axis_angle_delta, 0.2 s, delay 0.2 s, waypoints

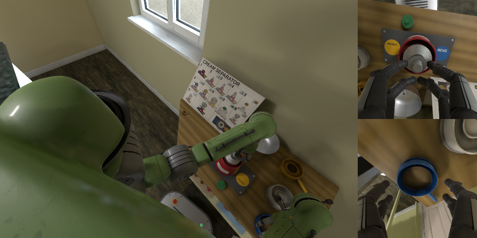R 297 -310 825, -19 -16 -97, 65 -76 0, 115, tips 18 -66 146, 18 65 147, -18 65 147, -18 -65 147. L 464 -26 923, 0 0 -100, 11 99 0, 37, tips 18 26 147, 18 -27 147, -18 -9 141, -18 7 141. Base. Camera 89 42 1589, 45 34 -83, 61 -79 0

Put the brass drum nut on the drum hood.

right position: 0.0 0.0 0.0; thumb: 0.0 0.1 0.0; index: 0.0 0.0 0.0; middle: 0.0 0.0 0.0; ring: 0.0 0.0 0.0
left position: 0.0 0.0 0.8; rotation: -0.96 0.24 0.11 0.1; gripper: 5.1; thumb: 0.0 0.7 0.0; index: 0.0 -0.7 0.0; middle: 0.0 -2.3 0.5; ring: 0.0 2.4 0.4
base: 0.0 0.0 0.0
